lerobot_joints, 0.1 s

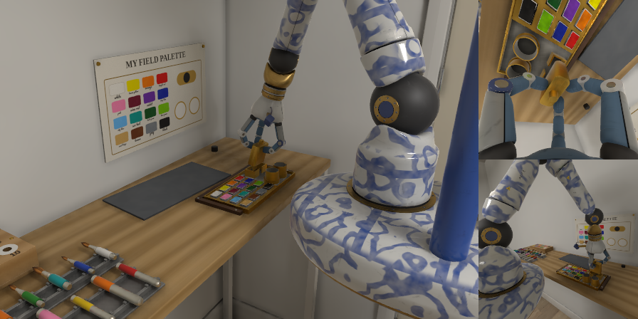R joints 20 27 -13 122 38 27 -64, 448 -176 77, 23 7 -97, 97 -1 23, 27, tips 0 -25 132, 17 11 132, -17 11 131. Torso joints 532. Base. Camera -77 761 474, 49 -79 -37, -85 -53 1
{"j1.pos": 19.6, "j2.pos": 26.9, "j3.pos": -12.8, "j4.pos": 122.1, "j5.pos": 37.9, "j6.pos": 27.0, "j7.pos": -63.6, "grip.pos": 19, "thumb_x.pos": 0.0, "thumb_y.pos": -25.1, "thumb_z.pos": 132.4, "index_x.pos": 16.6, "index_y.pos": 10.5, "index_z.pos": 131.5, "middle_x.pos": -16.9, "middle_y.pos": 10.6, "middle_z.pos": 131.5, "t1.pos": 531.6, "forward.pos": 0.0, "left.pos": 0.0, "turn_left.pos": 0.0}

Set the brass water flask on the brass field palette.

{"j1.pos": 21.3, "j2.pos": 27.3, "j3.pos": -11.1, "j4.pos": 122.7, "j5.pos": 39.9, "j6.pos": 25.5, "j7.pos": -65.9, "grip.pos": 9, "thumb_x.pos": 0.0, "thumb_y.pos": -18.3, "thumb_z.pos": 129.1, "index_x.pos": 15.6, "index_y.pos": 4.7, "index_z.pos": 129.5, "middle_x.pos": -15.9, "middle_y.pos": 4.8, "middle_z.pos": 129.5, "t1.pos": 531.6, "forward.pos": 0.1, "left.pos": -0.1, "turn_left.pos": 0.0}
